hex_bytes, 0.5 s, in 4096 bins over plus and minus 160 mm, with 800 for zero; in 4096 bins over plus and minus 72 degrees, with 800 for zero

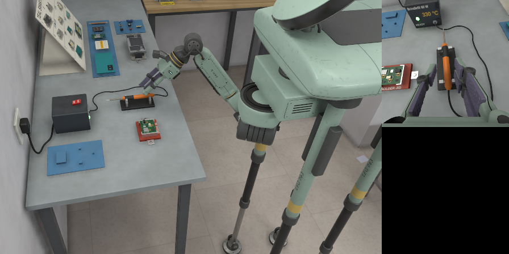R -121 843 1137, -69 70 -19, -18 9 98, 36. Base. Camera 921, 4 67 74, 100 -6 0

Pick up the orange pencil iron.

80B84887980884A766B31800800800
